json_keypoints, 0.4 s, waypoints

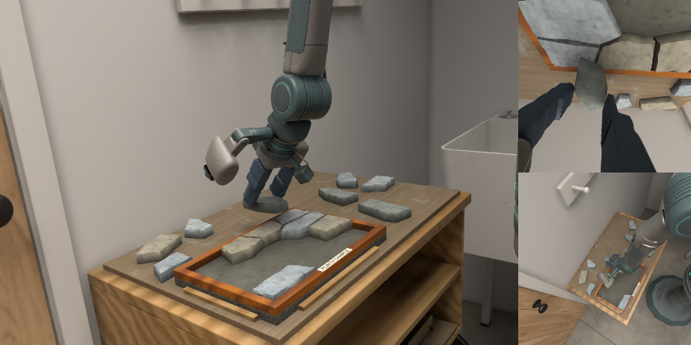R 605 174 98, 59 -9 -80, 25 96 8, 49. Base. Camera 2 836 397, 63 -72 -27, -77 -64 -9
{"arm": {"points": [534.1, 184.3, 193.6, 596.5, 140.5, 94.7, 614.1, 207.2, 100.6]}, "base": [0.0, 0.0, 0.000]}

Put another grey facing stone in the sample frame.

{"arm": {"points": [520.2, 234.1, 193.3, 558.5, 169.4, 95.0, 598.9, 214.2, 99.9]}, "base": [0.0, 0.1, 0.000]}
